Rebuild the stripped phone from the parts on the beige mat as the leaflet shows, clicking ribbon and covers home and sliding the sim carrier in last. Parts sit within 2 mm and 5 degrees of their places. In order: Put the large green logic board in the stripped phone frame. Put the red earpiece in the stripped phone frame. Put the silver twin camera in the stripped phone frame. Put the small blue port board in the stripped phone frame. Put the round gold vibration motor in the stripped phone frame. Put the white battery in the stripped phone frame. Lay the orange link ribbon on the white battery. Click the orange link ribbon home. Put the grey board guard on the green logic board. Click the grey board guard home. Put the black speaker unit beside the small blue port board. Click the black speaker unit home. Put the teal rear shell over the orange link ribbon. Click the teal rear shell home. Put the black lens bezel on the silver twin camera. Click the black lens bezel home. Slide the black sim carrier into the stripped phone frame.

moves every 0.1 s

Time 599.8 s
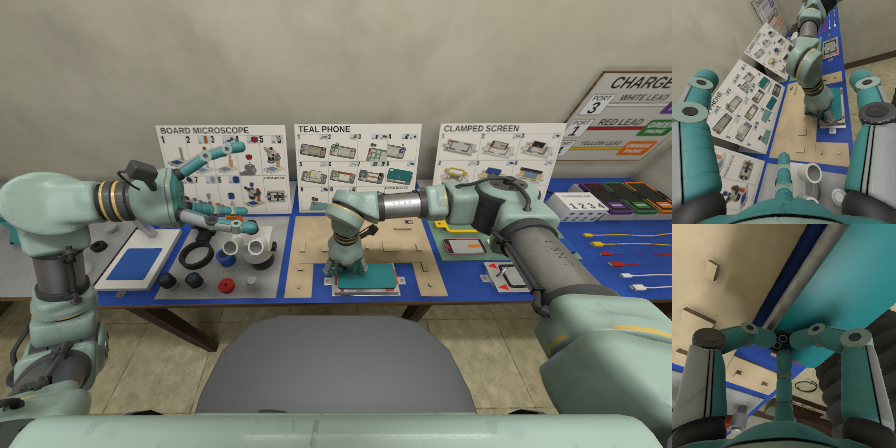C550 R506643330499600500507500400016t500482632i514508631m487508631e575572321 L458569325590526536537497407142t500582647i571459647m429459647e385612270 E500549

Rt500498500i501501500m499501500
Rt500497500i503501500m497501500
Rt500497500m497501500
Ri503501500m496502500
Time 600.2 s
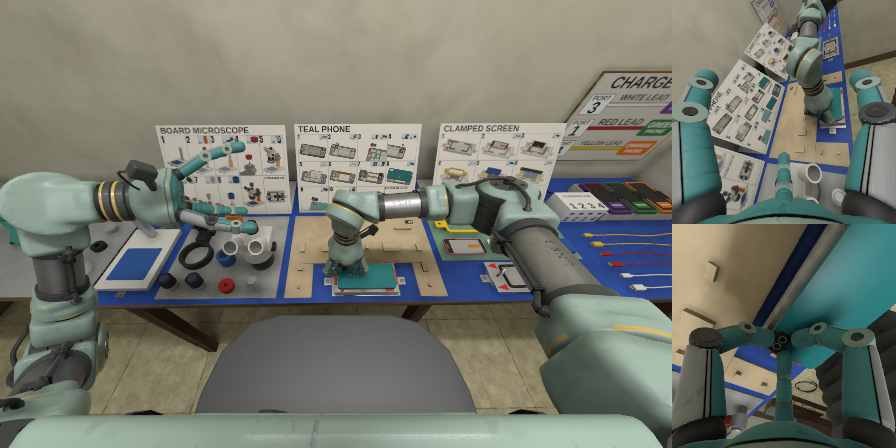C550 R506644330499600500506500400021t500480632i516509632m485509632e575572321 L458569325590526536537497407142t500582647i571459647m429459647e385612270 E500549

Ri502501501m497502501
Rt500500501i502501501
hold
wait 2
R501497499
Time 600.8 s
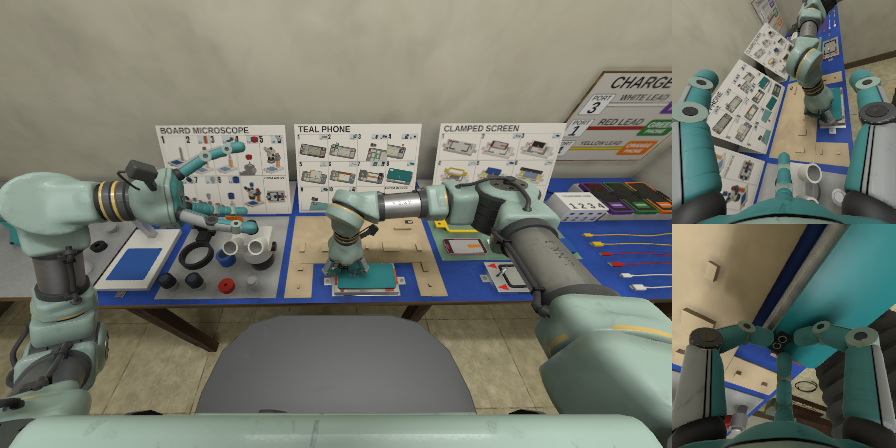C550 R506643330499600500506500400025t500479633i518510632m482510632e575572321 L458569325590526536537497407142t500582647i571459647m429459647e385612270 E500549

R501494499
R501491499
R501488499
R501486499
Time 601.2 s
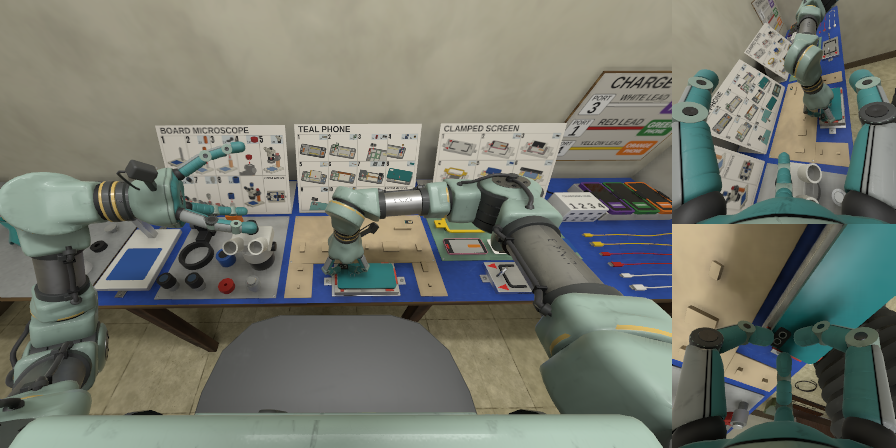C550 R506641330499600500507500400025t500479633i518510632m482510632e575571321 L458569325590526536537497407142t500582647i571459647m429459647e385612270 E500549

R501487499
hold
hold
hold
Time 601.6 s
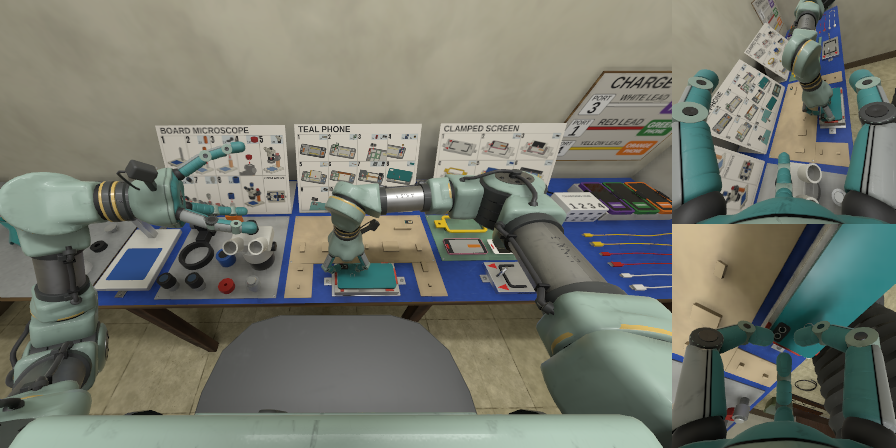C550 R506639330499600500506500400025t500479633i518510632m482510632e575569321 L458569325590526536537497407142t500582647i571459647m429459647e385612270 E500549

hold
R500502501500499500500t500505500i496498500m503498500
R499505503t500506500m504498500
R499507503i496498500m504498500
R500506502t500504500i496498500m504497500
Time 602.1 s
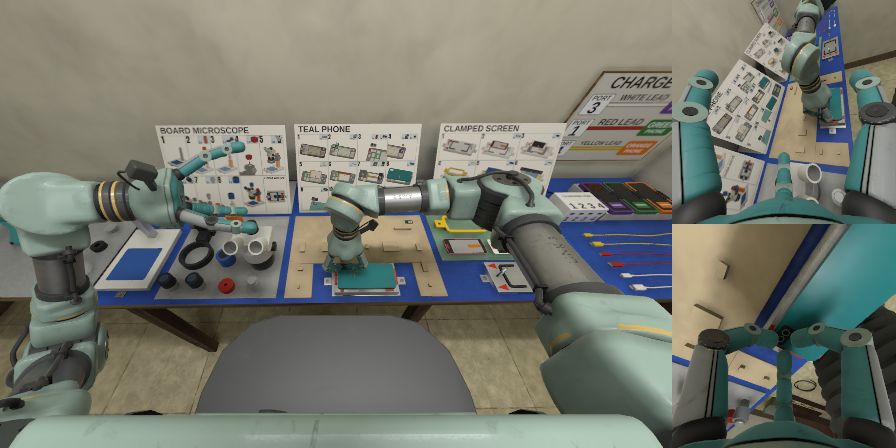C550 R505640331499600500507500400016t500485633i514508633m486508632e574570321 L458569325590526536537497407142t500582647i571459647m429459647e385612270 E500549

Rt500504500i496498500m504497500
Rt500504500i496498500m504497500
R501501499t500505500i496497500m504498500
R501502499t500505500i496497500m504498500
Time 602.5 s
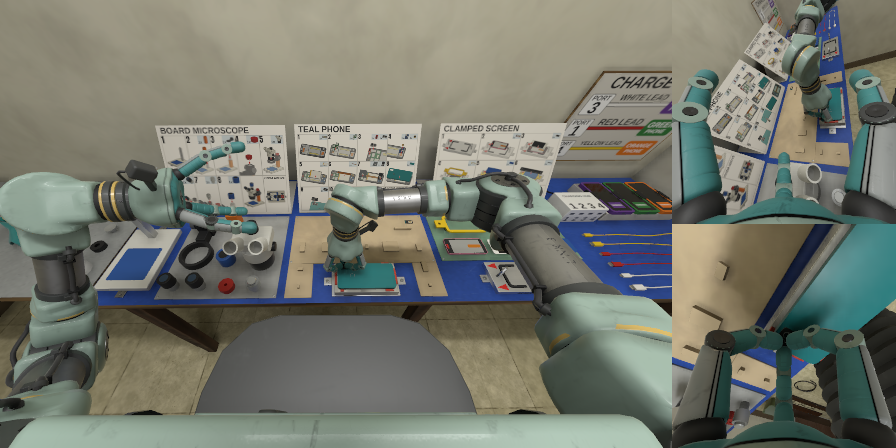C550 R505641332500600500507500400005t500490633i510505633m491505633e574571321 L458569325590526536537497407142t500582647i571459647m429459647e385612270 E500549

R501504499t500505500i496497500m504498500
R501506499t500505500i495498500m504498500
R501508499t500501499i499500499m501499499
R500509499t500503497i496498497m504497497
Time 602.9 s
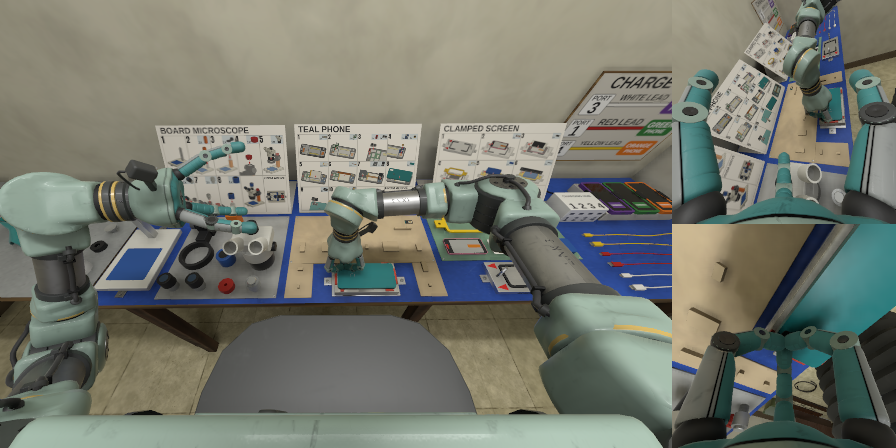C550 R505643332499600500507500400000t500493633i507505633m493505633e574572321 L458569325590526536537497407142t500582647i571459647m429459647e385612270 E500549

R501511499t500511491i485491487m515491487
R501513499t500519484i476486476m523486476
R501514499t500523480i473484469m527483468
R501513499m526484470
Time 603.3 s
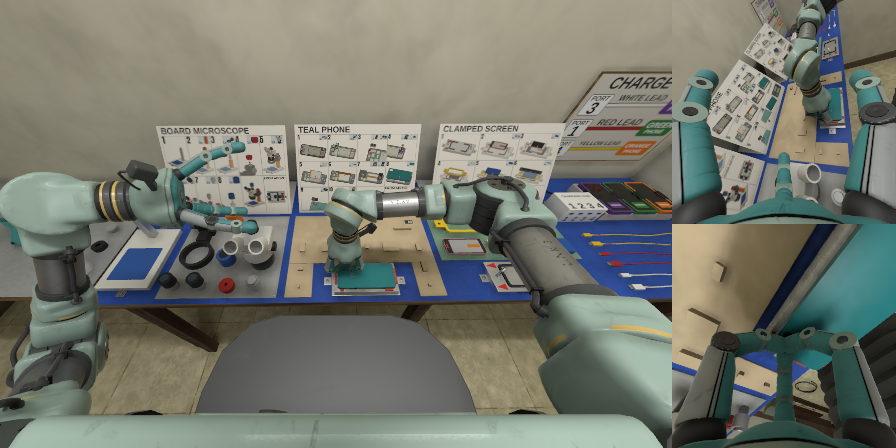C549 R505644333499600500507500400000t500496631i506504631m494504631e574573322 L458569325590525536537497407142t500582647i571459647m429459647e384612271 E500549

Rt500521482i474484471
hold
R502509498
R502504498
R502498498
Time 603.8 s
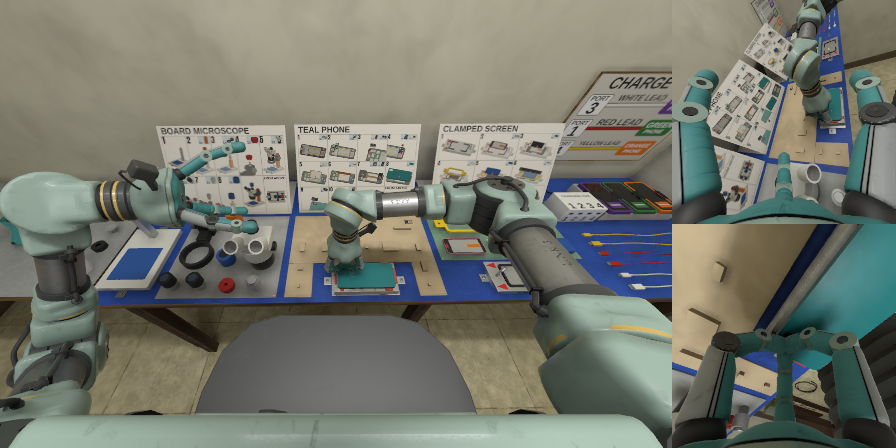C549 R505644333499600500507500400000t500496631i506504631m494504631e574573322 L458569326590526536537497407142t500582647i571459647m429459647e385612271 E500549

R502492498
R501487498t500521481
R501483498i474484469
R501482498m526484469
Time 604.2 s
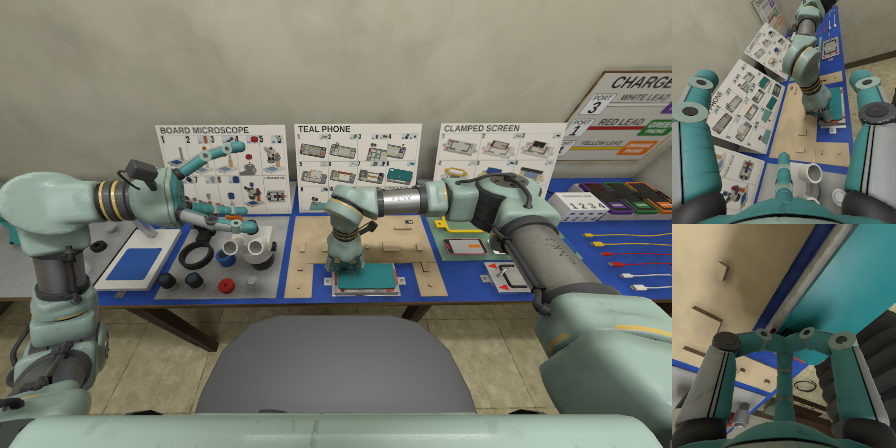C550 R505641332499600500507500400000t500496632i506504632m495504632e574570321 L458569325590526536537497407142t500582647i571459647m429459647e385612270 E500549

R501485499
R501489499
hold
hold
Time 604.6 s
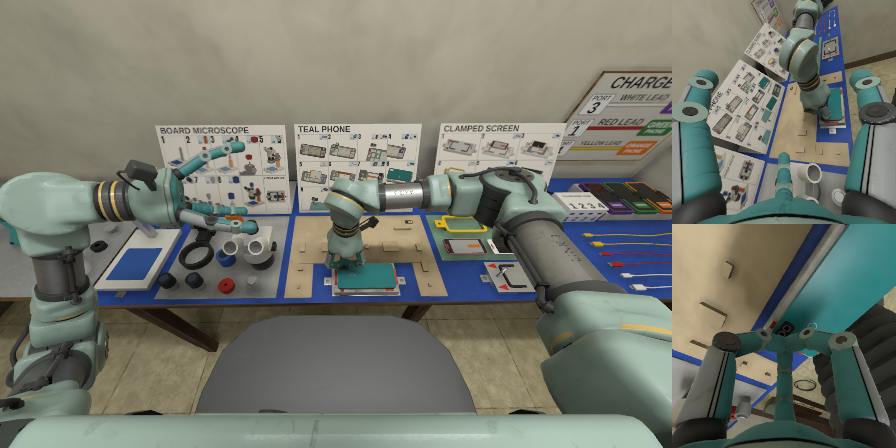C550 R505637332500600500507500400000t500496632i506504632m495504632e574568321 L458569325590526536537497407142t500582647i571459647m429459647e385612270 E500549

hold
Rt500517484i477487475m523487475
Rt500514487i481489480m519489480
R504497502502500504500t500511489i484491483m516491483
R511495507505501511500t500500495i495498492m505498492
